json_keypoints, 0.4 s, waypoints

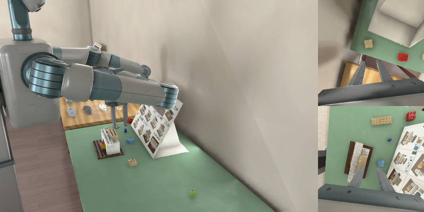R 451 66 116, 0 0 -100, 99 -13 0, 47. L 774 331 52, 0 0 -100, -97 -26 0, 43. Base. Camera -115 -1091 675, 54 77 -34, 82 -58 0
{"right": {"points": [450.7, 65.9, 236.0, 417.3, 70.1, 116.0, 484.0, 61.4, 116.0]}, "left": {"points": [773.3, 331.4, 171.8, 743.0, 322.7, 51.8, 804.3, 339.0, 51.8]}, "base": [0.0, 0.0, 0.000]}

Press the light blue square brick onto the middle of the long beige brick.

{"right": {"points": [504.4, 65.3, 181.7, 470.8, 64.3, 61.7, 538.2, 65.5, 61.8]}, "left": {"points": [773.5, 331.1, 171.4, 743.1, 322.6, 51.4, 804.3, 338.8, 51.4]}}
